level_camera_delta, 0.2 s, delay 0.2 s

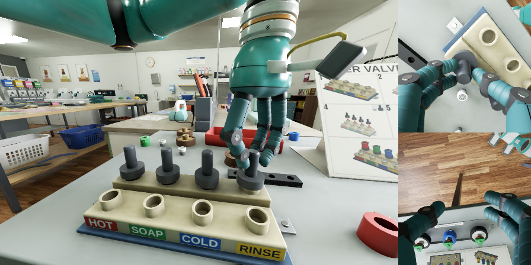R 384 -55 -133, 1 100 1, -96 0 27, 49, tips 0 -34 146, 12 33 147, -12 33 147. L 79 90 182, 0 100 -1, -84 0 -55, 17, tips 0 18 146, 12 -16 147, -12 -17 146. Base. Camera 188, 0 28 96, 100 0 0

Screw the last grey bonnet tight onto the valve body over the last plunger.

R500501500500500500501t500499500i500500500m500500500 L501500499500401501501t500500500i500499500m500499500 B500500500
